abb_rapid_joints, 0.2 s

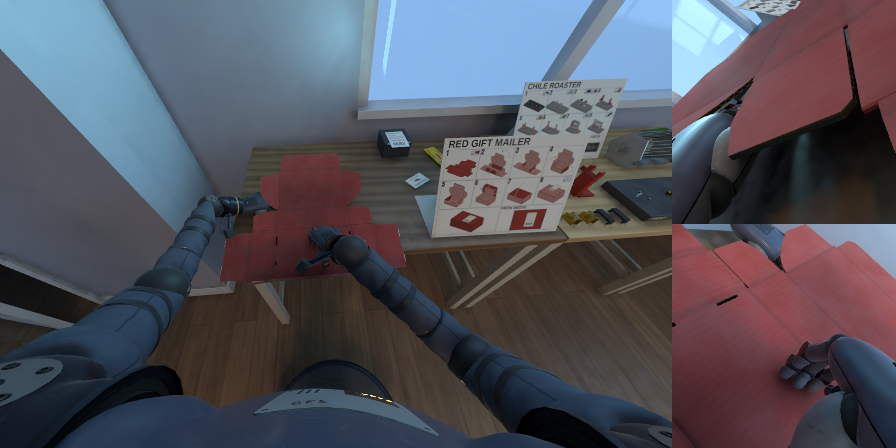R joints 23 7 -52 105 7 -70 30, 466 89 821, 8 14 -99, 86 50 14, 71, tips 15 4 125, 21 91 125, 3 89 125, -12 93 121, -27 90 109. L joints 37 26 -13 42 95 -63 -104, 655 282 761, 37 -29 -88, -36 83 -42, 28, tips 55 -104 75, 26 -141 101, 4 -154 102, -17 -145 97, -40 -123 85. Torso joints 699. Base. Head 5 52. Camera 125 7 1404, 61 5 -79, 9 -100 0
T_ROB_R: MoveAbsJ [22.8,7.3,-52.4,104.6,6.9,-69.7,29.6], vmax, fine, tool0;
T_ROB_R: g_MoveTo 70.8;
T_ROB_R: Set_thumb [15.0,4.2,124.7];
T_ROB_R: Set_index [21.0,90.7,125.5];
T_ROB_R: Set_middle [3.4,89.2,124.6];
T_ROB_R: Set_ring [-12.4,92.7,121.4];
T_ROB_R: Set_little [-26.9,90.1,108.8];
T_ROB_L: MoveAbsJ [36.8,25.8,-13.1,41.8,94.7,-63.5,-103.5], vmax, fine, tool0;
T_ROB_L: g_MoveTo 28.0;
T_ROB_L: Set_thumb [55.2,-104.1,74.5];
T_ROB_L: Set_index [26.5,-140.6,100.6];
T_ROB_L: Set_middle [4.5,-153.6,101.9];
T_ROB_L: Set_ring [-17.4,-144.9,97.1];
T_ROB_L: Set_little [-40.0,-122.7,85.3];
Set_torso [699.4];
Set_base [0.0,0.0,0.0];
Set_head [5.0,51.9];

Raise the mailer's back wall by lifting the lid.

T_ROB_R: MoveAbsJ [24.9,4.6,-52.4,100.3,9.9,-74.4,28.9], vmax, fine, tool0;
T_ROB_R: g_MoveTo 75.4;
T_ROB_R: Set_thumb [15.1,1.7,124.7];
T_ROB_R: Set_index [21.0,91.7,125.5];
T_ROB_R: Set_middle [3.9,92.4,125.8];
T_ROB_R: Set_ring [-12.5,92.5,121.4];
T_ROB_R: Set_little [-27.7,93.4,107.3];
T_ROB_L: MoveAbsJ [37.0,25.8,-13.1,41.5,94.7,-63.5,-103.6], vmax, fine, tool0;
T_ROB_L: g_MoveTo 27.9;
T_ROB_L: Set_thumb [55.2,-104.4,74.6];
T_ROB_L: Set_index [26.6,-142.4,97.4];
T_ROB_L: Set_middle [4.6,-153.5,102.0];
T_ROB_L: Set_ring [-17.0,-145.0,97.4];
T_ROB_L: Set_little [-39.8,-123.2,85.2];
Set_base [0.1,0.0,0.0];
